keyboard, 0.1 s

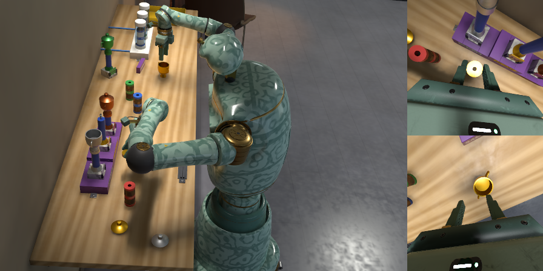R -98 1123 1963, 0 100 0, 31 0 95, 50. L -186 1133 1258, -48 86 -13, -26 0 97, 35. Base. Camera 1259, 6 63 77, 100 -9 0

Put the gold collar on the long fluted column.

L> a10 r15 w15 x10
